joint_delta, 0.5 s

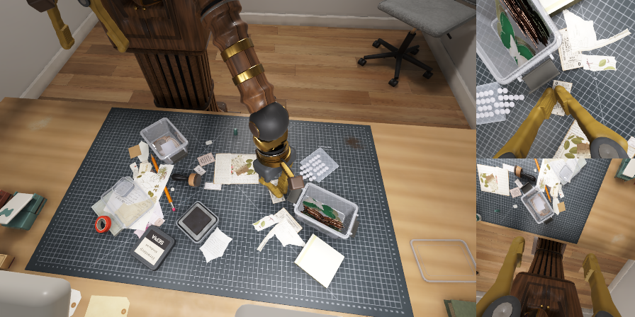R joints 120 6 82 82 120 90 -106, 429 34 286, 0 0 -100, 0 -100 0, 100. L joints 109 -2 -31 73 40 -30 7, 582 429 18, 20 21 -96, 72 -69 0, 0. Torso joints 299. Camera 828 369 550, -52 -8 -85, -12 99 -3

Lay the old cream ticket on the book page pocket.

R500499500499500500500500 L582577603631466621270500
